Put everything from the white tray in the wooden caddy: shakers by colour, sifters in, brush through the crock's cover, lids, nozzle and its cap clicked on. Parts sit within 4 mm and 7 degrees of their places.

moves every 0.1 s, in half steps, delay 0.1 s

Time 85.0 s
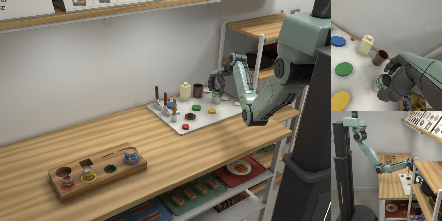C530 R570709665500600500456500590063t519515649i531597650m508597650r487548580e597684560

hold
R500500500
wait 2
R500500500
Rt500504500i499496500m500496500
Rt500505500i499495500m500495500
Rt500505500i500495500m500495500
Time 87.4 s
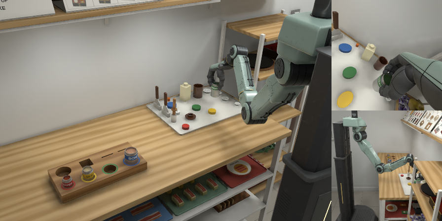C530 R567696660500600501448499586040t519525649i531583650m508585649r487549572e596683562

R433474419498484501500r500501497
R432486417497484499500
R432492417497484499500
R430496418498486501500r500501499
R429498416498486501500
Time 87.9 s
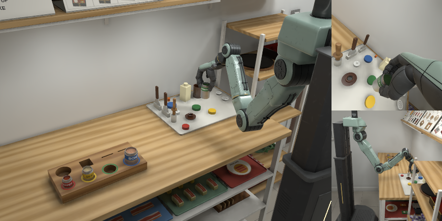C530 R549689638500600501436499577040t519525649i531583650m508584649r487551568e589688554

R431496415497484499500
R429496416497484499500
R429498416498486501500
R432496417498486501500
R432496417498484501500
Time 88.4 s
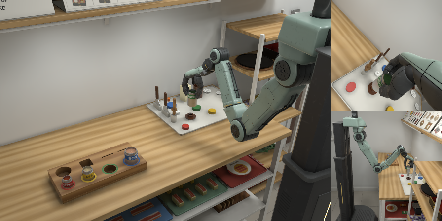C530 R530688615500600501426499567040t519525649i531583650m508584649r487551567e582692543

R432496417498484501500
R432498417498486501500
R432496417498486501500
R432494417498486501500
R433494419498484501500
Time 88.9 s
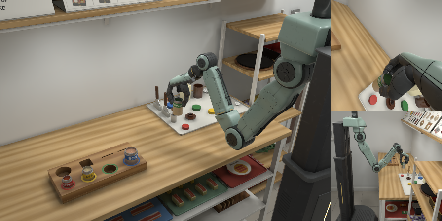C530 R511687592500600501417499556040t519525649i531583650m508584649r487551567e575694534

R433496419498484501500
R433496419498486501500
R433496419498486501500
R433496419498486501500
R433496419500486500500
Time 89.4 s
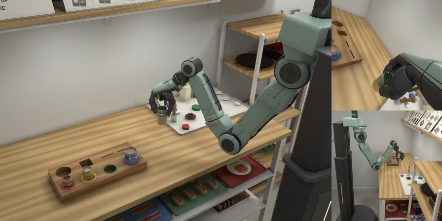C530 R493686569500600501410499544040t519525649i531583650m508584649r487551567e567694526

R433494419500484500500
R433494419498484501500
R431496420498486501500
R433496419499486503500
R433494419499486503500
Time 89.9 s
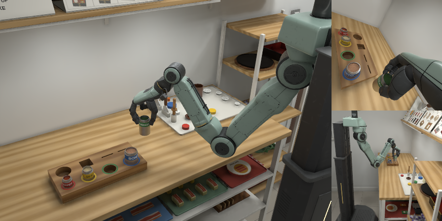C530 R474685546501600501405500531040t519525649i531583650m508584649r487551567e557691519

R433494419498486501500
R433496419498486501500
R433498419499486503500
R433502419499484503500
R439510425500484500500
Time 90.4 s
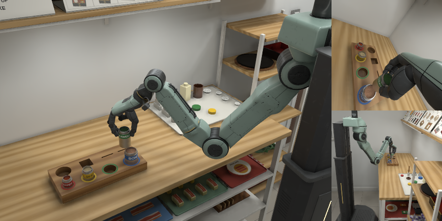C530 R455684523500600500402500518040t519525649i531583650m508584649r487551567e546686510

R445522435498484501500
R461534453499488503500
R482544478499492503500
R497544495
R502534503
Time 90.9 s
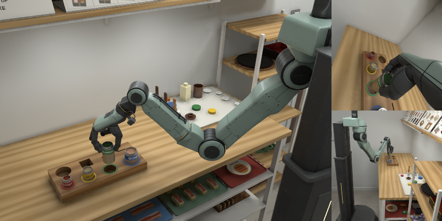C530 R443692507501600501400501505040t519525649i531583650m508584649r487551567e543684504

R502524503
R501512502
R498504501
hold
hold
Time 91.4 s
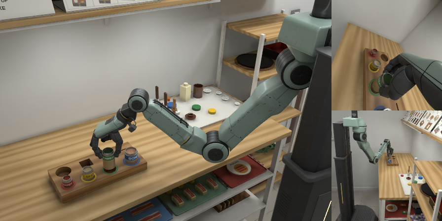C530 R442698507500600500400500505040t519525649i531583650m508584649r487551567e545686504

hold
R502508499t503521496i498488498m500491498
R502520499503500501500
R502524499
R502522499
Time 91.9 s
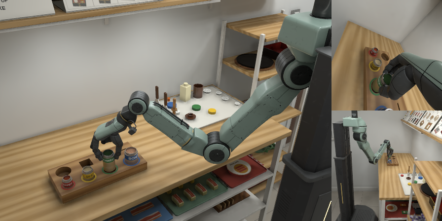C530 R443701507500600501400500505040t520525649i531583651m508584650r487551567e547687504

R500526500
R500532500
R501528502
R501520502
R500510500
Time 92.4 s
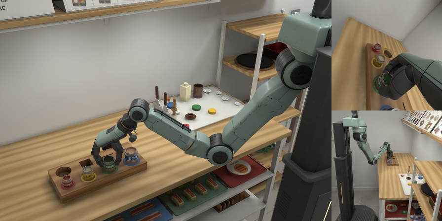C530 R443708507500600501400500505040t520525649i531583651m508584650r487551567e550689504

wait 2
Rt501510499i499494499m500496499
Rt500501500i500499500m500499500
Rt500499500i500501500m500501500
Ri500501500
Ri500501500m500501500
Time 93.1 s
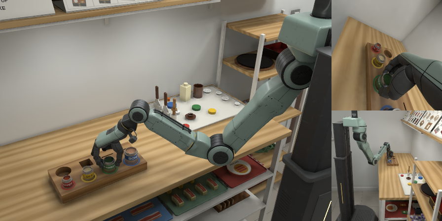C530 R443709507499600501400499505043t520523649i531585651m508585650r487551567e550689504

Rt500499500i500501500m500501500
Rt500496500i500505500m500505500r500500501
Rt500492499i500510499m500509499r500498506
Rt500491499i500511499m500510499r500499506
Rt500491500i500511499m500510500r500499507
Rt500493501i500508500m500508501r500499506
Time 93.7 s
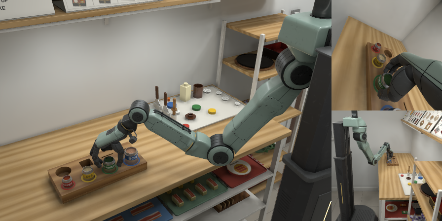C530 R443709507499600501400499505060t520515648i531595650m508595649r487550572e550690504

Rt500497500r500498505
Rm500502500r500499503
Rt500501500
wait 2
R500498500
hold
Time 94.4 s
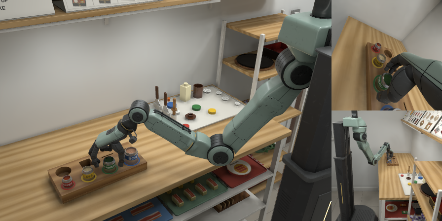C530 R443709507499600501400499505073t519510649i531602650m509602650r487548579e550689504

R500488500
R503470501500502500500
R507448508500506500500
R512432521500510500500
R524430541500514500500
